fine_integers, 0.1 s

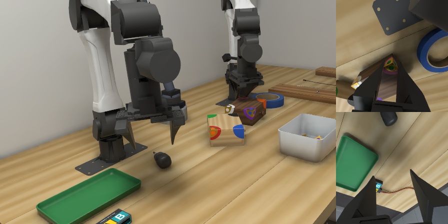R 268 -342 115, 9 -1 -100, 67 74 5, 75. L 141 194 56, -2 1 -100, 58 81 0, 31. Camera 757 -789 407, -66 67 -33, 73 68 -7
26775,-34181,11483,10988,28552,382,7500,14112,19389,5637,-9557,-29706,-133,3050

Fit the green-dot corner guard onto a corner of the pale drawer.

26780,-34177,11495,10970,28543,379,7500,14038,18721,7411,-9445,-29894,-12,2958
